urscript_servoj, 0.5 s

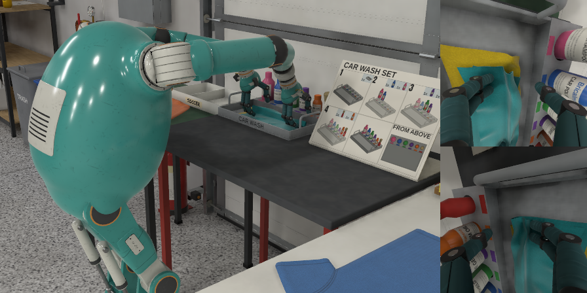R joints 107 31 -98 57 83 -55 -123, 702 -72 838, 42 0 -91, -91 0 -42, 62, tips 0 -45 146, 12 35 147, -12 34 147. L joints 94 42 -76 71 -114 65 55, 683 132 843, 42 0 -91, 91 0 42, 70, tips 0 45 146, 12 -41 147, -12 -42 147. Torso joints 438. Base. Camera -768 -1503 1468, 57 74 -34, 79 -61 -1
servoj([1.8631, 0.5388, -1.7171, 1.0003, 1.4524, -0.9530, -2.1553]) # right
rq_move(129) # right
set_thumb([0.000, -0.045, 0.146]) # right
set_index([0.012, 0.035, 0.147]) # right
set_middle([-0.012, 0.034, 0.147]) # right
servoj([1.6428, 0.7346, -1.3316, 1.2324, -1.9825, 1.1431, 0.9527]) # left
rq_move(114) # left
set_thumb([0.000, 0.045, 0.146]) # left
set_index([0.012, -0.041, 0.147]) # left
set_middle([-0.012, -0.042, 0.147]) # left
set_torso([0.438])
set_base([0.000, 0.000, 0.0000])

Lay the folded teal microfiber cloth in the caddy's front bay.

servoj([1.8672, 0.5377, -1.7115, 0.9963, 1.4596, -0.9641, -2.1655]) # right
rq_move(58) # right
set_thumb([0.000, -0.049, 0.145]) # right
set_index([0.012, 0.064, 0.143]) # right
set_middle([-0.012, 0.067, 0.143]) # right
servoj([1.6638, 0.7141, -1.3206, 1.1676, -1.9586, 1.1468, 0.9026]) # left
rq_move(87) # left
set_thumb([0.000, 0.050, 0.146]) # left
set_index([0.012, -0.054, 0.145]) # left
set_middle([-0.012, -0.048, 0.146]) # left
set_base([0.000, 0.000, -0.0003])
